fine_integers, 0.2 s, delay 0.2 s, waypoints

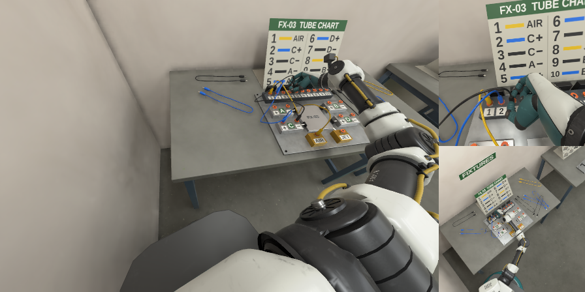R 527 -630 81, 38 53 -76, 82 -58 0, 3, tips 17 34 106, 19 58 107, 7 45 62, -10 44 55, -22 42 50. Base. Head -27 48. Camera 141 -42 487, 46 -30 -84, -45 -89 7
52667,-62984,8122,-23764,-12304,-8875,259,1724,3397,10619,1882,5768,10724,675,4543,6228,-1003,4355,5539,-2204,4211,5030,0,0,0,-4687,8381

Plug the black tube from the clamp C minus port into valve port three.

52707,-62927,8050,-23773,-12456,-8820,0,1736,4020,10274,1988,5164,10357,677,4546,6220,-1013,4377,5508,-2166,4212,5032,-3,3,-4,-4655,8379
